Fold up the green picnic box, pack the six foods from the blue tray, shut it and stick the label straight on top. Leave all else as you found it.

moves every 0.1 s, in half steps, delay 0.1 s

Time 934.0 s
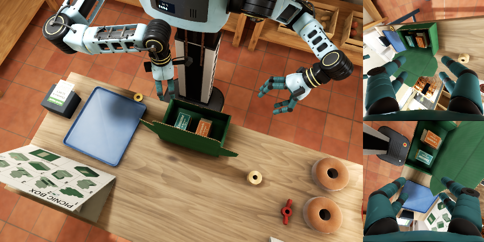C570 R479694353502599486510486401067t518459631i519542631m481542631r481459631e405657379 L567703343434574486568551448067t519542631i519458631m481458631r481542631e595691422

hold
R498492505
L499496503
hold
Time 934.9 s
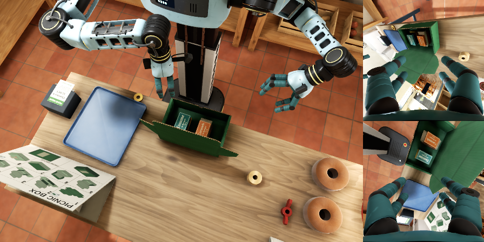C570 R479691353502599486510486401067t518459631i519542631m481542631r481459631e406652379 L567700344434574487569551448067t519542631i519458631m481458631r481542631e595685423

B479537500
B474545500
B473548501
B474545501
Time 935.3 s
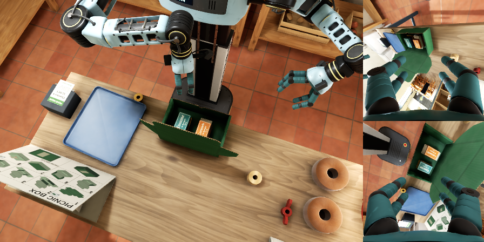C570 R498690357502599486510486401067t518459631i519542631m481542631r481459631e422652382 L586700347434574486568551448067t519542631i519458631m481458631r481542631e611685426

B478538500
B485526500
B494512500
hold
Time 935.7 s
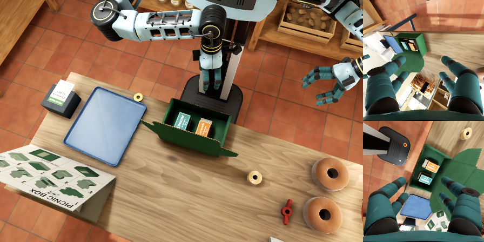C570 R515690359501599486511486402067t518459631i519542631m481542631r481459631e439652385 L603700350434574486568552448067t519542631i519458631m481458631r481542631e629685428

hold
hold
hold
hold
